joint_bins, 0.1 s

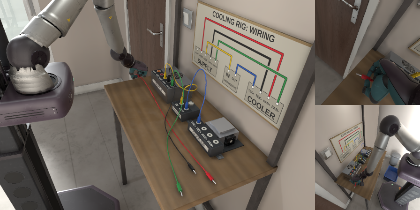R joints -39 57 6 105 26 -25 -2, 453 376 36, 0 20 -98, 94 32 6, 1, tips 18 35 105, 19 57 107, 7 45 63, -10 42 56, -22 42 51. Torso joints 816. Base. Camera 269 -743 660, 20 79 -58, 97 -25 0

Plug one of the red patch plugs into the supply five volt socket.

113 123 114 130 138 130 116 1 128 130 127 128 126 127 128 128 128 128 128 128 128 128 128 128 128 128 128
